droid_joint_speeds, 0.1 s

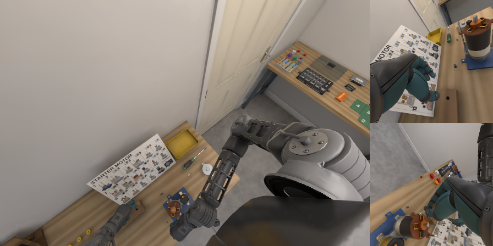R joints 25 30 -103 121 -2 -51 7, 137 72 247, 29 4 -96, -11 99 1, 0, tips 15 35 124, 17 55 125, 7 45 63, -10 43 56. L joints -4 48 -37 100 -111 41 124, 341 210 173, 0 0 -100, -34 94 0, 38, tips 15 -20 124, 23 -73 125, 6 -73 125, -10 -40 66. Torso joints 744. Base. Camera 200 -46 1026, 28 -32 -90, -75 -66 0

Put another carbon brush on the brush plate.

[0.72, -0.05, -0.25, -0.21, 1.00, 0.57, -0.69, 1.00, 0.000, 0.000, 0.000, 0.000, 0.000, 0.000, 0.000, 0.000, 0.000, 0.000, 0.000, 0.000, 0.00, 0.00, 0.00, 0.00, 0.00, 0.00, 0.00, 0.61, 0.000, 0.000, 0.000, 0.000, 0.000, 0.000, 0.000, 0.000, 0.000, 0.000, 0.000, 0.000, -0.001, 0.000, 0.000, 0.00]
